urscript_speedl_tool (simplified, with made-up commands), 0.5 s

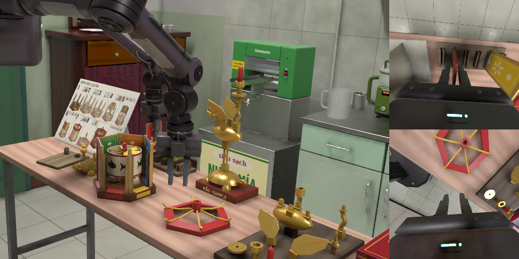R -22 461 1185, 0 100 0, 100 0 -7, 26. L -132 522 1819, 3 100 -3, 70 -4 -71, 20. Base. Camera 1392, 1 26 96, 100 -4 0

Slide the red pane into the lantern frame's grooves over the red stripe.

right: speedl(in_tool([0.000, 0.000, 0.000, 0.00, 0.00, 0.00]), a=5)
right: rq_move(194)
left: speedl(in_tool([0.000, 0.000, -0.001, 0.00, 0.00, 0.02]), a=5)
left: rq_move(255)
set_base([0.000, 0.000, 0.000])
